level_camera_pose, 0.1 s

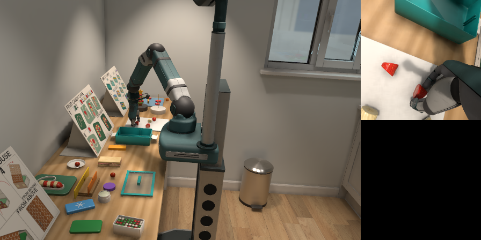R -226 733 1853, 24 80 55, -32 60 -73, 4, tips 16 40 124, 16 75 108, 6 44 74. Base. Camera 1621, 2 36 93, 100 -6 0
R444683713524580555468560427004t500500500i500500500m500500500 B500500500

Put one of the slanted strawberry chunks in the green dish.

R444682713525580555468560427000t501511496i500499500
